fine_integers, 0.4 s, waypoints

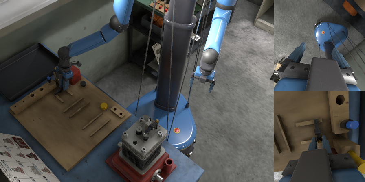R 372 -511 807, 24 -9 -97, -36 -93 0, 22. L 160 216 892, 0 0 -100, 0 -100 0, 94. Base. Camera 1188 216 2040, -59 -21 -78, -35 93 2
37169,-51071,80739,30142,-5659,3915,2154,16034,21621,89151,31393,-26,32,9400,0,0,0

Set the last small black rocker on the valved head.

37232,-50917,81340,30140,-5658,3917,15,16027,21635,89150,31402,-27,42,9400,-6,-1,0
